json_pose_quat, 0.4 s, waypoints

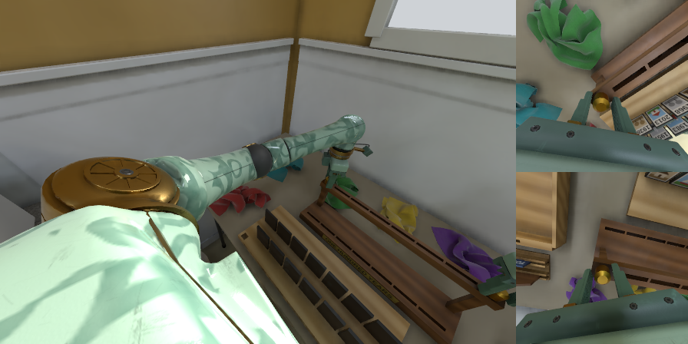R 594 -174 939, 0 1 -100, -44 90 0, 35. L 591 270 937, -1 0 -100, -77 -64 1, 35. Base. Camera 108 66 1405, 45 58 -68, 79 -61 0
{"right": {"position": [0.594, -0.174, 0.939], "rotation": [0.003, -0.226, 0.974, 0.002], "gripper": 0.035}, "left": {"position": [0.591, 0.270, 0.937], "rotation": [0.003, 0.905, -0.426, -0.002], "gripper": 0.035}, "base": [0.000, 0.000, 0.000]}

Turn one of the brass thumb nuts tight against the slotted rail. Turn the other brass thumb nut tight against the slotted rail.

{"right": {"position": [0.593, -0.173, 0.939], "rotation": [0.004, -0.577, 0.817, -0.001]}, "left": {"rotation": [0.002, 0.998, -0.062, -0.004]}}
